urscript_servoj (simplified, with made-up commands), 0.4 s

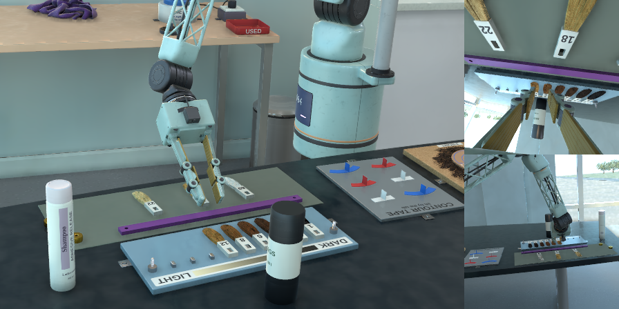R joints -32 57 100 99 48 27, 683 694 74, -7 82 -57, -100 -10 -1, 34. Torso joints 160. Camera 1170 2195 839, -31 -87 -39, -95 32 5
servoj([-0.5526, 0.9960, 1.7428, 1.7260, 0.8362, 0.4759])
rq_move(205)
set_torso([0.160])

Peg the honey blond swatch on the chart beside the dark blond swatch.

servoj([-0.4441, 0.9760, 1.8727, 1.7213, 0.9083, 0.3523])
